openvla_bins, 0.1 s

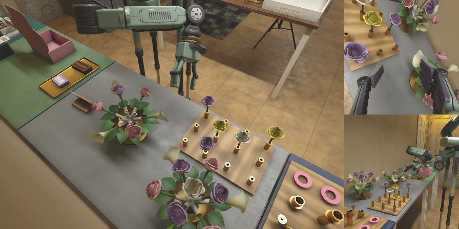R 46 -113 767, -12 98 12, -80 -3 -60, 76. Base. Camera 737, -3 -61 -79

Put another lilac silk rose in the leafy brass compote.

136 123 129 129 137 117 161 128 128 128
